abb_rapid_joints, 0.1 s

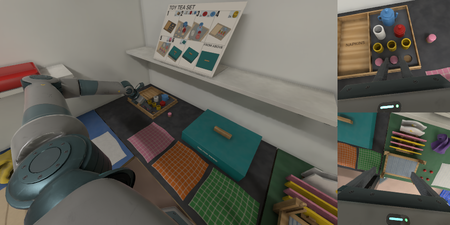R joints 142 61 -110 124 -56 98 -119, 410 -322 1147, 0 0 -100, 0 -100 0, 128. L joints 94 87 -114 100 -100 40 12, 567 614 808, 50 -5 -87, -9 -100 0, 35. Torso joints 647. Base. Head 38 42. Camera 120 53 1379, 58 46 -67, 62 -79 0
T_ROB_R: MoveAbsJ [141.7,61.1,-110.0,124.0,-55.7,98.4,-118.9], vmax, fine, tool0;
T_ROB_R: g_MoveTo 128.0;
T_ROB_L: MoveAbsJ [94.0,87.2,-114.5,100.0,-100.0,39.9,12.3], vmax, fine, tool0;
T_ROB_L: g_MoveTo 35.2;
Set_torso [647.3];
Set_base [0.0,0.0,0.0];
Set_head [38.0,42.0];

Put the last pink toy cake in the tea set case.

T_ROB_L: MoveAbsJ [95.4,88.1,-112.4,103.2,-101.0,44.5,14.6], vmax, fine, tool0;
T_ROB_L: g_MoveTo 39.2;
Set_base [0.2,-0.2,0.0];
Set_head [37.9,42.0];
